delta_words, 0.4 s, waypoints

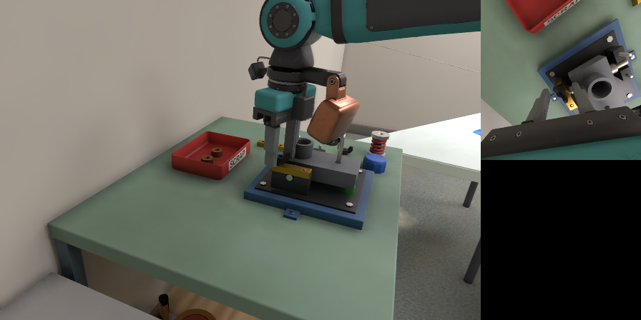R 80 255 563, -1 100 0, 68 0 74, 44. Camera 1190, 2 43 90, 100 -4 0

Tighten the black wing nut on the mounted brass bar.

R up 1 ccw 2 close 37
